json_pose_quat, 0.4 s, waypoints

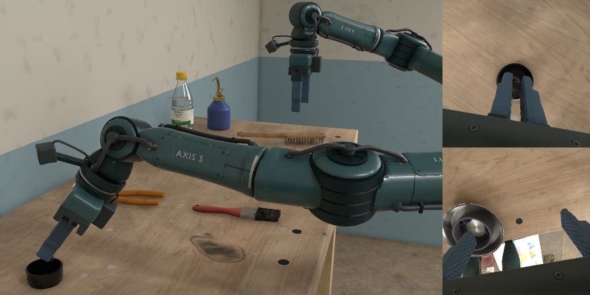R 497 -278 172, 0 0 -100, 0 -100 0, 110. L 753 382 55, 56 23 -80, 38 -93 0, 12. Camera 298 931 408, 31 -91 -28, -95 -32 1
{"right": {"position": [0.497, -0.278, 0.172], "rotation": [0.000, -1.000, 0.001, 0.000], "gripper": 0.110}, "left": {"position": [0.753, 0.382, 0.055], "rotation": [0.063, -0.931, -0.181, -0.311], "gripper": 0.012}}

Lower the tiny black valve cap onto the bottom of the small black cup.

{"left": {"position": [0.757, 0.382, 0.052], "rotation": [0.063, -0.931, -0.180, -0.312], "gripper": 0.009}}
